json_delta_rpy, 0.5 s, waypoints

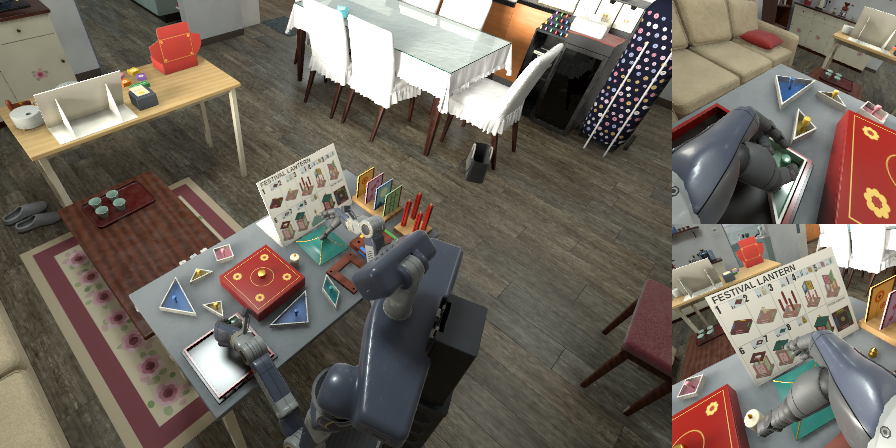R 418 -405 206, 69 33 -64, 43 -90 -1, 96, tips 15 -12 123, 21 106 124, 4 106 125, -13 107 122, -28 104 102. L 556 21 57, 30 -69 -66, -91 -41 3, 13, tips 15 -27 125, 16 -67 126, 7 -43 74, -10 -40 66, -22 -39 60. Base. Camera -6 542 1315, 25 -64 -73, -91 -42 5

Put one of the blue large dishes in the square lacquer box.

{"right": {"position": {"x": 0.1, "y": -0.1, "z": -0.1}, "thumb": {"thumb_x": 0.0, "thumb_y": 0.1, "thumb_z": 0.0}}, "left": {"position": {"x": 87.7, "y": 4.2, "z": 26.4}, "rotation": {"roll": -1.7, "pitch": -1.4, "yaw": 9.9}, "thumb": {"thumb_x": -0.1, "thumb_y": -0.1, "thumb_z": 0.0}, "index": {"index_x": 0.0, "index_y": -0.5, "index_z": 0.0}, "middle": {"middle_x": -0.1, "middle_y": -0.3, "middle_z": -0.1}, "ring": {"ring_x": -0.1, "ring_y": 0.1, "ring_z": -0.5}, "little": {"little_x": 0.2, "little_y": 0.0, "little_z": 0.0}}, "base": {"forward": -0.1, "left": -0.1, "turn_left": 0.0}}
